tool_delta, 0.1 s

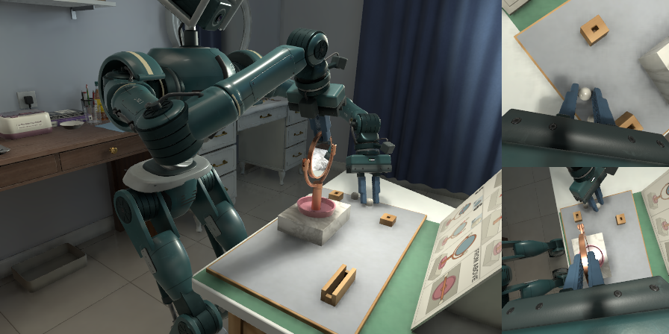R 161 191 757, 28 89 37, 80 0 -60, 9. L 331 402 871, 2 91 -41, -100 -1 -7, 24. Base. Camera 429, 0 34 94, 100 -1 0

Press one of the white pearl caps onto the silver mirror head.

R498500503500500500491 L500500500500500500476 B500500500
